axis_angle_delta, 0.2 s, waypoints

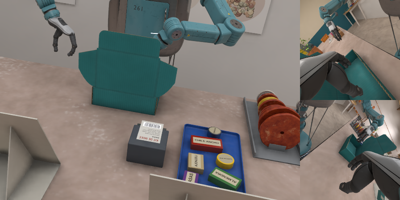R 427 -302 141, 20 -4 -98, 21 98 0, 54, tips 15 12 124, 21 81 125, 4 81 125. L 460 40 129, 2 -1 -100, -1 100 -1, 78, tips 15 0 124, 21 -93 126, 4 -93 125. Base. Camera 1772 187 747, -87 -6 -50, -14 98 12

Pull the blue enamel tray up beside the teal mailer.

right position: 0.0 0.0 0.0; rotation: -0.96 0.24 -0.12 0.1; thumb: 0.0 0.0 0.0; index: 0.0 0.0 0.0; middle: 0.0 0.0 0.0
left position: 0.0 5.2 -0.1; rotation: -0.05 -1.00 0.00 4.5; gripper: 7.7; thumb: 0.0 0.0 0.0; index: 0.0 0.0 0.0; middle: 0.0 0.0 0.0
base: 0.0 0.0 0.0
